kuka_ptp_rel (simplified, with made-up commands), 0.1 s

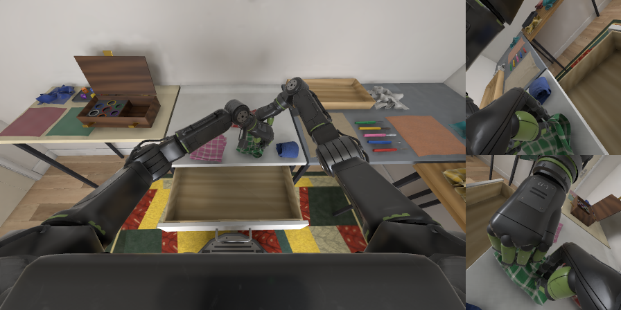R joints 61 12 -32 41 71 -91 -76, 586 -131 842, -7 0 -100, 0 100 0, 0, tips 16 38 124, 22 53 126, 4 53 124, -13 47 121, -28 49 109. L joints 59 4 -65 72 67 -63 -38, 504 -119 842, 16 0 -99, 0 100 0, 0, tips 15 -40 125, 21 -53 126, 3 -50 127, -13 -47 122, -27 -48 109. Torso joints 400. Base. Head 0 55. Camera 96 -1 1362, 57 0 -82, 0 -100 0

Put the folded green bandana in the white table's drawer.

R: PTP_REL {A1 -0.01, A2 -0.07, A3 -0.01, A4 -0.39, A5 -0.04, A6 0.17, A7 -0.32}
L: PTP_REL {A1 -0.13, A2 -0.10, A3 -0.05, A4 -0.24, A5 -0.05, A6 0.18, A7 -0.17}
